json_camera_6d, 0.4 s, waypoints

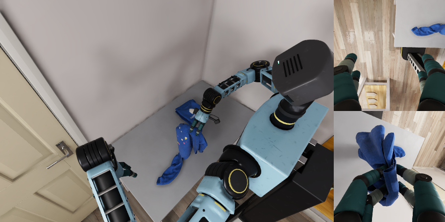R 157 108 1000, -30 82 50, -45 34 -82, 3, tips 18 -6 132, 19 14 132, -19 18 130, -19 -1 130. L -173 249 615, 2 65 76, 72 -54 44, 112, tips 19 66 131, 19 -66 131, -19 -66 131, -19 66 131. Base. Camera 1146, -2 -65 -76
{"right": {"position": [0.157, 0.108, 1.000], "rotation": [0.840, 0.470, -0.270, -0.454, 0.338, -0.824], "gripper": 0.003, "thumb": [0.018, -0.006, 0.132], "index": [0.019, 0.014, 0.132], "middle": [-0.019, 0.018, 0.130], "ring": [-0.019, -0.001, 0.130]}, "left": {"position": [-0.173, 0.249, 0.615], "rotation": [-0.697, -0.538, 0.474, 0.716, -0.541, 0.441], "gripper": 0.112, "thumb": [0.019, 0.066, 0.131], "index": [0.019, -0.066, 0.131], "middle": [-0.019, -0.066, 0.131], "ring": [-0.019, 0.066, 0.131]}, "base": [0.000, 0.000, 0.000]}

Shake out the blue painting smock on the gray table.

{"right": {"position": [0.217, 0.117, 1.093], "rotation": [0.837, 0.471, -0.279, -0.464, 0.340, -0.818], "gripper": 0.000, "thumb": [0.018, 0.018, 0.117], "index": [0.019, -0.023, 0.110], "middle": [-0.019, -0.013, 0.114], "ring": [-0.019, 0.025, 0.110]}, "left": {"position": [-0.174, 0.249, 0.615], "rotation": [-0.697, -0.539, 0.473, 0.717, -0.539, 0.443], "gripper": 0.112, "thumb": [0.019, 0.066, 0.131], "index": [0.019, -0.066, 0.131], "middle": [-0.019, -0.066, 0.131], "ring": [-0.019, 0.066, 0.131]}, "base": [0.000, 0.000, 0.000]}
